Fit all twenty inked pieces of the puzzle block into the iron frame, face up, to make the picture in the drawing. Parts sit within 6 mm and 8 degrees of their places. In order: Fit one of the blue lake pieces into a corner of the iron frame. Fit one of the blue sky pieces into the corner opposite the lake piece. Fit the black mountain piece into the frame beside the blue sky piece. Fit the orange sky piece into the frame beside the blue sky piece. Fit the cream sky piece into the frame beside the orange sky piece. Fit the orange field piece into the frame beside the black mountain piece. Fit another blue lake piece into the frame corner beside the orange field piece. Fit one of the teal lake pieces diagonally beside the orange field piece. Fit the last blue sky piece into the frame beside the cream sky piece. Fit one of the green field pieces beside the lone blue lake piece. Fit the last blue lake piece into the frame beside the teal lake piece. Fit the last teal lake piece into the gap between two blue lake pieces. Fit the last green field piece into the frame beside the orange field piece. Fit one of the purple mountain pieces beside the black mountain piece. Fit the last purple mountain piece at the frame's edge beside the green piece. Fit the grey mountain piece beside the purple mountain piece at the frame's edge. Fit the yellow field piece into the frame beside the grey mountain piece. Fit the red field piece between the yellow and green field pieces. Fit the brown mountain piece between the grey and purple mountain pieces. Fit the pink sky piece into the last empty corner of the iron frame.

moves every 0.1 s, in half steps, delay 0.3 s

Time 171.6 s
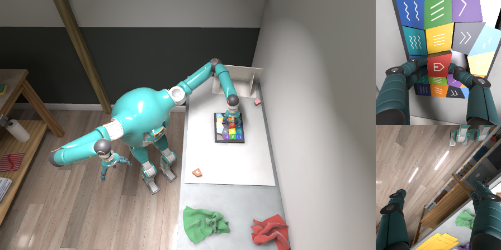C553 R403785397501600500578499562126t500425646i512574647m488574647e337762404 L567838509516599498402516511037t500527645i512473646m488473646e537768582

L501504498
Lt500486496i500512497m500511497
Lt500495499i500504499m500504499
Lt500501500i500499500m500499500
Lt500502500i500498500m500498500
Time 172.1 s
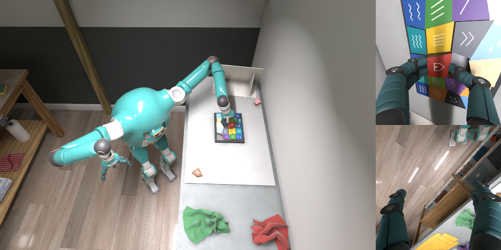C553 R403785397501600500578499562126t500425646i512574647m488574647e337762404 L566839509532595495406532509038t500527645i512473646m488473646e536767584

Lt500503500i500497500m500497500
Li500497500m500497500
Lt500502500
Lt500502500i500498500m500498500
L502500501t500502500
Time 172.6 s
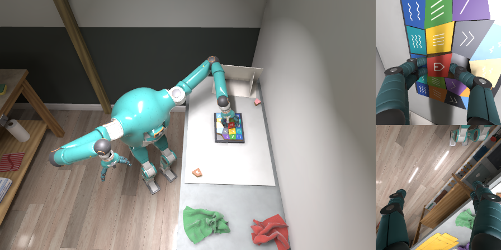C553 R403785397501600500578499562126t500425646i512574647m488574647e337762404 L566839509532595495406532509044t500531645i512470646m488470646e536767584

L504500501
L510498500m500499500
L511498498
L508500499
hold
L503500500
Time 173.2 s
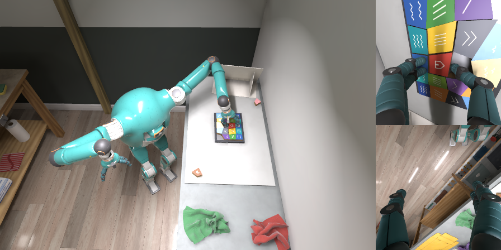C553 R403785397501600500578499562126t500425646i512574647m488574647e337762404 L568839509532595495406532509048t500533645i512468646m488468646e536767583

L498494499
L494490501
L494492501
hold
hold
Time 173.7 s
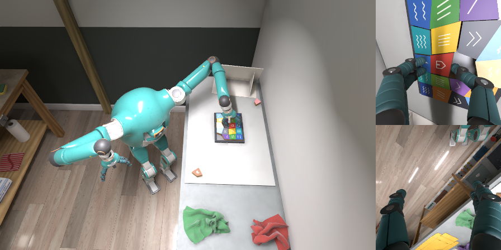C553 R403785397501600500578499562126t500425646i512574647m488574647e337762404 L568838509532595495406532509049t500534645i512468646m488468646e536767584

hold
L500478500e499506504
L498460496502498501500
L483464472500486510500
L465480444501472518500t500504500i500495500m500495500
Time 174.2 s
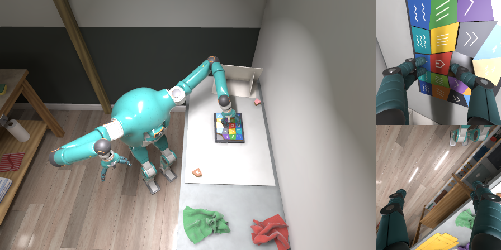C553 R403785397501600500578499562126t500425646i512574647m488574647e337762404 L568834509532595495406532508049t500534645i512468646m488468646e536768584

L452488417499454522500
L442492404496438525500t500504500
L439494402495432524500
L438496403492430521500e539510402
L438498403490430517500e527506410
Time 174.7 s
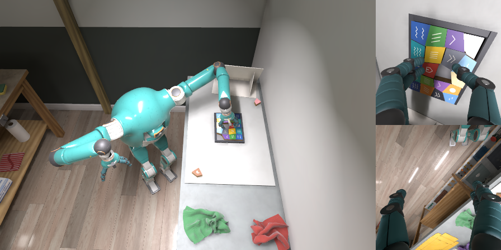C553 R403785397500600500578500562126t500425646i512574647m488574647e337762404 L556829490514599504406514470057t500537645i512464646m488464646e548771566

L438498403490430513500e520504410
L435500404494430508500
L435498404496430502500
L435502404497430500500
L434502405497430500500
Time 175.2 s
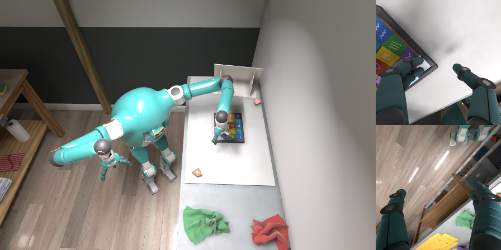C553 R403785397501600500578500562126t500425646i512574647m488574647e337762404 L539828467501600501438502422057t500538645i512463646m488463646e555773539

L434504405499430502500e481498388
L432506404499430502500e472494391
L435512406500432500500e464498395
L438516413500436500500e461504406
L448516426497444500500e464506425
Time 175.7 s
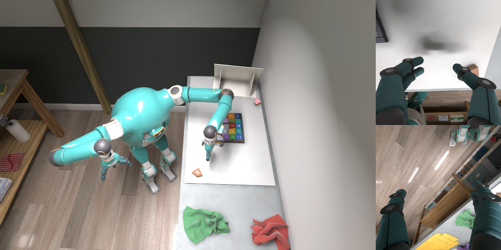C553 R403785397500600500578500562126t500425646i512574647m488574647e337762404 L519830438500600501505501400057t500538645i512463646m488463646e551774509

L457518440497454500500e466502439
L472516461498470499500e476504459
L484510478498482499500
L493504490
hold
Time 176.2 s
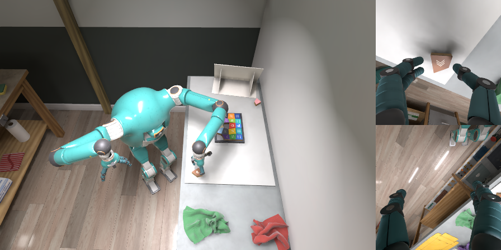C553 R402785397500600500578499562126t500425646i512574647m488574647e337762404 L507834422500600501545501411057t500538645i512463646m488463646e541775489

hold
hold
hold
L500512500
L500524500
L500530500
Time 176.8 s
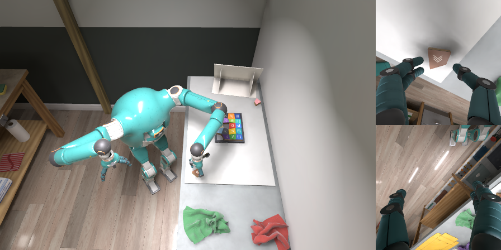C553 R403785397501600500578499562126t500425646i512574647m488574647e337762404 L506834421500600501547500412057t500538645i512463646m488463646e540775488

L500528500t500496500i500504500m500504500
L500522500t500488500i500512500m500512500
L500514500t500492500i500508500m500508500
Lt500495499i500504499m500504499
L500502500502500501500t500490497i500508498m500507498
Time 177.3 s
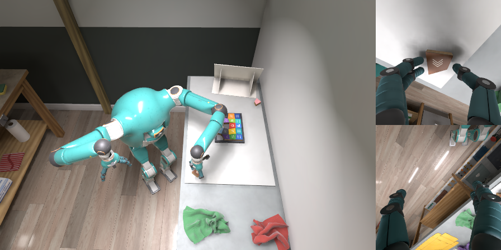C553 R403785397501600500578499562126t500425646i512574647m488574647e337762404 L506841421500600501547500412046t500532645i512469647m488469646e541779487

Lt500483495i500513497m500512497
Lt500482495i500514497m500512497
Lt500482495i500516496m500514497
Lt500482495i500517496
hold
hold
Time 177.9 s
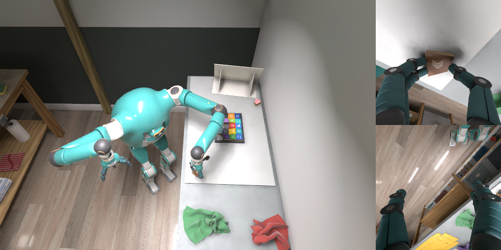C553 R403785397501600500578499562126t500425646i512574647m488574647e337762404 L506842421500600501547501412039t500528645i512471646m488473646e541779487

hold
L500486500
L502468504500502500500
L512452524500504500500
L526446549499508502500
L544452578499514502500
L556464599499518502500
L561478608500520500500
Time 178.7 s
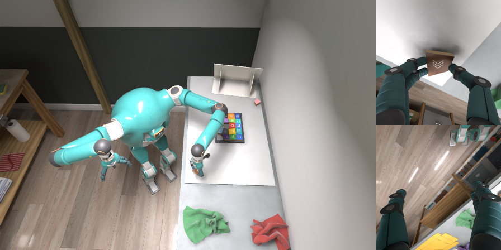C553 R402785397501600500578499562126t500425646i512574647m488574647e337762404 L508834425500600501545501411039t500528645i512471646m488473646e544775493

L560490610502520501500e532488621
L560494610502518501500
L560498610502518501500
L562500611503520500500
L563500612501520498500
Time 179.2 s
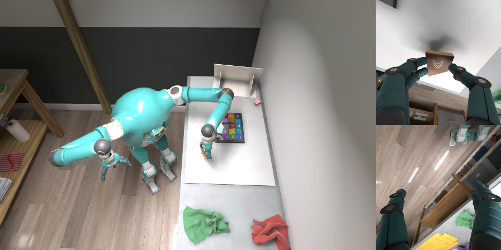C553 R403785397501600500578499562126t500425646i512574647m488574647e337762404 L526827455499600500527500404039t500528645i512471646m488473646e554771525

L563502612500518500500
L562506611500518500500
L560510610501520498500
L558514606503520500500
L550518593503516500500
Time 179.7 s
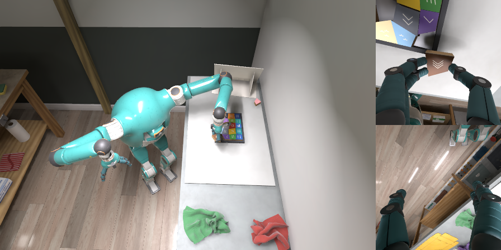C553 R403785397501600500578499562126t500425646i512574647m488574647e337762404 L543828486498600500510500400039t500528645i512471646m488473646e550771560

L539520574501512498500
L527516550500510500500
L516512529500506500500
L508506513
hold
